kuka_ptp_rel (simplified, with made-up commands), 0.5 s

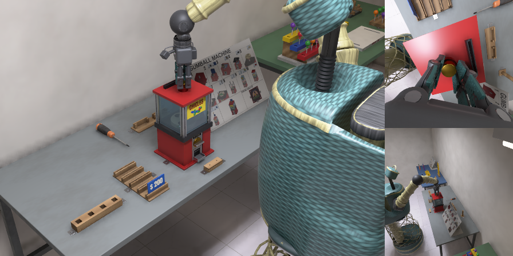R joints 148 21 34 115 -41 -55 -1, 633 -87 324, -1 0 -100, 78 -63 -1, 29. Torso joints 597. Base. Camera -442 1127 1191, 54 -64 -55, -76 -65 0

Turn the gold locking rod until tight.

PTP_REL {A1 6.49, A2 -12.29, A3 -11.65, A4 -0.19, A5 19.23, A6 7.44, A7 45.76}
GRIP(0.0)
